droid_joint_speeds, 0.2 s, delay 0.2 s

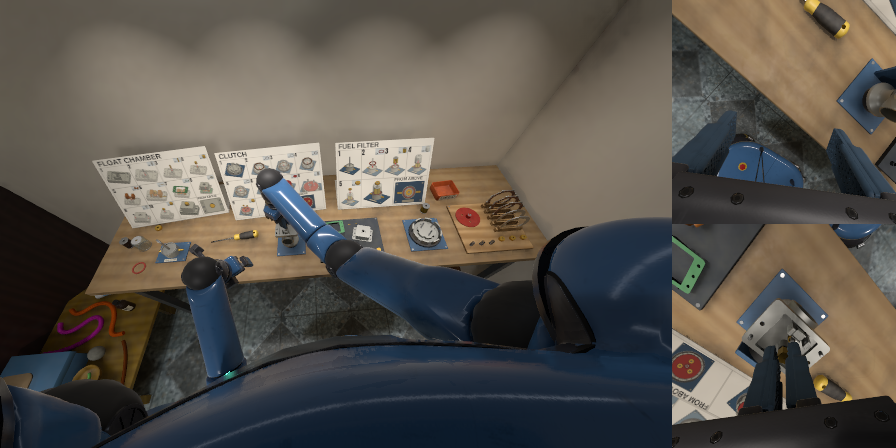R joints -30 41 60 0 -100 -16, 584 79 161, 0 0 -100, -73 69 0, 11. L joints 6 -12 132 0 -99 -160, 418 250 174, 37 4 -93, 40 -91 13, 94. Torso joints 791. Base. Camera 98 -14 864, 53 -11 -84, -21 -98 0

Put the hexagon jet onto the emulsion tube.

[0.00, 0.01, -0.01, 0.00, 0.00, 2.06, 1.00, 0.00, 0.00, 0.00, 0.00, 0.00, 0.00, 0.00, 0.000, 0.000, 0.000, 0.00]
